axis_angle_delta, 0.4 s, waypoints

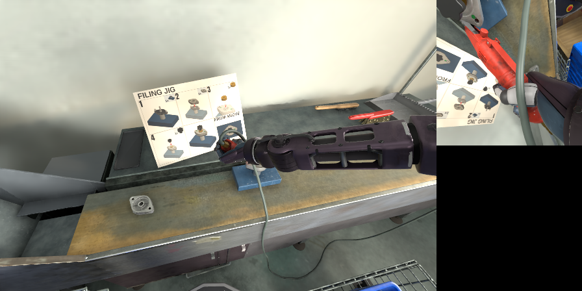R 478 160 230, 57 82 4, -39 32 -86, 0, tips 46 50 81, 21 41 96, 6 21 71, -6 22 73, -16 23 70. Base. Head 22 45. Camera 128 30 578, 66 26 -71, 37 -93 0

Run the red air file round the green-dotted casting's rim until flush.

position: 0.0 -0.4 -0.1; rotation: -0.83 0.30 -0.48 2.2; thumb: -0.6 1.4 -1.2; index: -0.3 -0.6 -0.3; middle: 0.0 0.1 -0.4; ring: 0.0 0.0 -0.1; little: 0.3 -0.3 -0.7
base: 0.0 0.0 0.0
head: -0.1 0.0
